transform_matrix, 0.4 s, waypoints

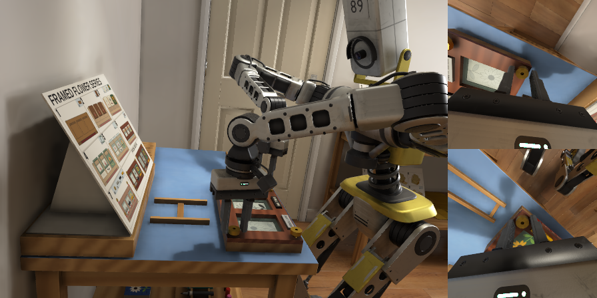R 304 -101 52, 0 0 -100, -64 77 0, 32. L 515 178 53, 0 0 -100, 100 -6 0, 32. Base. Camera 783 739 403, -36 -89 -28, -93 34 10
right matrix: -0.770 -0.638 0.001 0.304 -0.638 0.770 0.004 -0.101 -0.003 0.003 -1.000 0.052; gripper: 0.032
left matrix: 0.058 0.998 0.002 0.515 0.998 -0.058 -0.004 0.178 -0.004 0.003 -1.000 0.053; gripper: 0.032
base: 0.000 0.000 0.000

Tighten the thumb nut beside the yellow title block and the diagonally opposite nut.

right matrix: -0.505 -0.863 -0.001 0.304 -0.863 0.505 0.003 -0.100 -0.003 0.002 -1.000 0.051; gripper: 0.018
left matrix: -0.287 0.958 -0.002 0.515 0.958 0.287 0.001 0.178 0.002 -0.002 -1.000 0.053; gripper: 0.021
